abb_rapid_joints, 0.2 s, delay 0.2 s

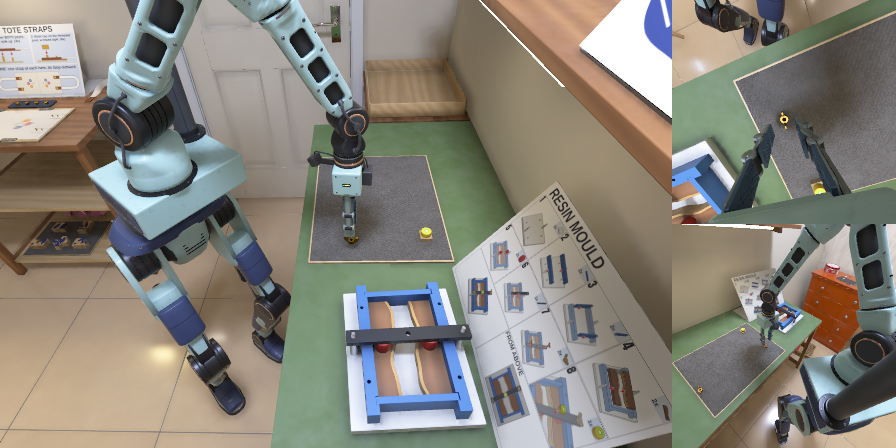R joints -21 36 22 121 -29 28 32, 346 265 80, 1 0 -100, -55 84 -1, 38. Torso joints 405. Base. Camera 765 -234 709, -49 52 -70, 76 65 -4
MoveAbsJ [-21.1,35.8,22.3,120.8,-29.0,28.1,32.3], vmax, fine, tool0;
g_MoveTo 37.7;
Set_torso [404.7];
Set_base [0.0,0.0,0.0];

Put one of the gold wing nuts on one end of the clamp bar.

MoveAbsJ [-22.7,37.6,20.3,120.3,-29.4,26.3,34.7], vmax, fine, tool0;
